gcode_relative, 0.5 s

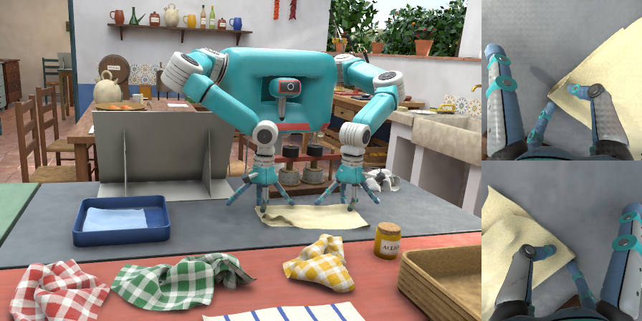R 458 -213 13, -1 0 -100, -99 16 1, 27, tips 0 -20 123, 96 0 108, 0 21 123, -92 0 112. L 507 44 14, 0 1 -100, 98 -19 0, 29, tips 0 21 123, 94 0 111, 0 -21 123, -94 0 110. Base. Camera 1489 -644 452, -91 32 -26, 32 95 4

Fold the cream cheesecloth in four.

T1 G91 G1 X0.0 Y0.0 Z0.0 A0.0 B0.0 C0.0 S16.6
T1 M100 (thumb) 0.0 6.8 -0.2
T1 M100 (middle) 0.0 -6.5 0.1
T2 G91 G1 X-0.1 Y0.0 Z-0.4 A0.0 B0.0 C0.0 S18.7
T2 M100 (thumb) 0.0 -6.6 -0.1
T2 M100 (middle) 0.0 5.0 0.1
